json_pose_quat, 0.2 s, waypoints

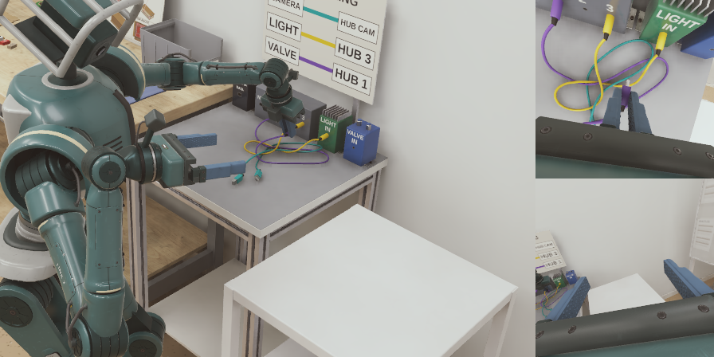R 376 -271 427, 86 50 -7, 50 -86 8, 110. L 481 473 87, 23 29 -93, 80 -61 1, 11. Base. Camera 489 -1444 1100, -3 85 -52, 100 7 6
{"right": {"position": [0.376, -0.271, 0.427], "rotation": [0.149, -0.698, -0.217, -0.665], "gripper": 0.110}, "left": {"position": [0.481, 0.473, 0.087], "rotation": [0.080, -0.879, -0.437, -0.173], "gripper": 0.011}, "base": [0.000, 0.000, 0.000]}

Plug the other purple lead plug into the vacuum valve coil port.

{"left": {"position": [0.527, 0.448, 0.082], "rotation": [0.076, -0.886, -0.421, -0.179], "gripper": 0.000}}
